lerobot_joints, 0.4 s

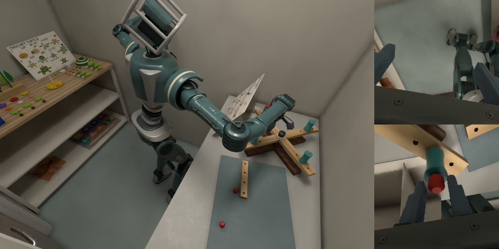R joints 85 99 -85 103 -75 95 69, 299 -487 187, -11 24 -96, -90 -44 -1, 30. L joints 155 85 -119 125 -65 115 -136, 284 362 351, 1 0 -100, -1 -100 0, 110. Torso joints 432. Base. Camera -358 -762 865, 43 56 -71, 79 -61 0
{"right_j1.pos": 84.6, "right_j2.pos": 99.0, "right_j3.pos": -85.2, "right_j4.pos": 103.2, "right_j5.pos": -75.0, "right_j6.pos": 94.6, "right_j7.pos": 68.6, "right_grip.pos": 27, "left_j1.pos": 154.6, "left_j2.pos": 84.7, "left_j3.pos": -119.4, "left_j4.pos": 124.8, "left_j5.pos": -64.7, "left_j6.pos": 114.9, "left_j7.pos": -136.3, "left_grip.pos": 100, "t1.pos": 431.7, "forward.pos": 0.0, "left.pos": 0.0, "turn_left.pos": 0.0}

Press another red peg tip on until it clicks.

{"right_j1.pos": 84.8, "right_j2.pos": 99.0, "right_j3.pos": -84.6, "right_j4.pos": 103.2, "right_j5.pos": -74.8, "right_j6.pos": 95.5, "right_j7.pos": 68.9, "right_grip.pos": 28, "left_j1.pos": 154.6, "left_j2.pos": 84.7, "left_j3.pos": -119.4, "left_j4.pos": 124.8, "left_j5.pos": -64.7, "left_j6.pos": 114.9, "left_j7.pos": -136.3, "left_grip.pos": 100, "t1.pos": 431.8, "forward.pos": 0.0, "left.pos": 0.1, "turn_left.pos": 0.0}
